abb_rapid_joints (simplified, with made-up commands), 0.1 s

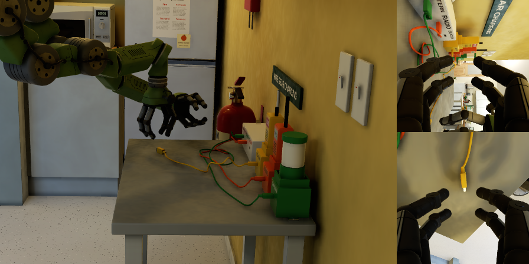R joints -50 39 40 15 37 -114 -126, 461 253 64, 1 0 -100, -83 -56 0, 39, tips 18 -27 146, 18 28 146, -18 27 147, -18 -27 147. L joints 42 28 37 1 126 -120 103, 600 336 109, 56 -83 -3, -4 -6 100, 29, tips 18 22 146, 18 -22 146, -18 -22 146, -18 22 147. Torso joints 727. Base. Camera 443 -1572 552, 8 96 -26, 100 -7 3
T_ROB_R: MoveAbsJ [-49.9,38.8,39.8,15.1,37.4,-114.1,-126.2], v10, fine, tool0;
T_ROB_R: g_MoveTo 38.7;
T_ROB_R: Set_thumb [18.1,-27.1,146.3];
T_ROB_R: Set_index [18.4,27.6,146.4];
T_ROB_R: Set_middle [-18.4,27.4,146.6];
T_ROB_R: Set_ring [-18.4,-27.1,146.9];
T_ROB_L: MoveAbsJ [42.3,27.7,37.4,1.0,125.9,-119.6,102.6], v10, fine, tool0;
T_ROB_L: g_MoveTo 28.7;
T_ROB_L: Set_thumb [18.0,22.4,146.5];
T_ROB_L: Set_index [18.4,-22.3,146.2];
T_ROB_L: Set_middle [-18.4,-21.9,146.4];
T_ROB_L: Set_ring [-18.4,21.9,146.6];
Set_torso [726.7];
Set_base [0.0,0.0,0.0];

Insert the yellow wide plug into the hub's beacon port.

T_ROB_R: MoveAbsJ [-50.2,39.8,38.1,15.1,37.3,-113.7,-128.9], v80, fine, tool0;
T_ROB_R: g_MoveTo 38.8;
T_ROB_R: Set_thumb [18.0,-27.5,146.4];
T_ROB_R: Set_middle [-18.4,26.9,146.3];
T_ROB_R: Set_ring [-18.4,-27.4,146.9];
T_ROB_L: MoveAbsJ [42.5,29.8,33.9,1.0,127.3,-120.2,105.2], v150, fine, tool0;
T_ROB_L: g_MoveTo 28.4;
T_ROB_L: Set_thumb [18.0,22.5,146.5];
T_ROB_L: Set_index [18.4,-22.4,146.1];
T_ROB_L: Set_middle [-18.4,-22.0,146.3];
T_ROB_L: Set_ring [-18.4,22.4,146.5];
